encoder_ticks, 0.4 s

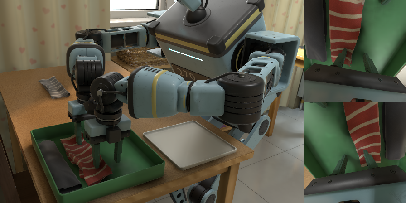R joints 122 8 -90 76 86 -88 -15, 568 6 28, 4 1 -100, 99 -12 4, 51. L joints 125 29 -95 88 89 -84 -37, 580 138 28, 4 0 -100, -99 11 -4, 50. Torso joints 284. Base. Camera 925 745 506, -58 -71 -40, -79 61 5
3438,2139,1022,2915,3022,1050,1879,51,3475,2376,968,3053,3058,1090,1629,50,284,0,0,2048

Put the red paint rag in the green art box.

3436,2146,1023,2947,3019,1047,1903,51,3475,2390,969,3086,3054,1089,1647,50,284,0,0,2048
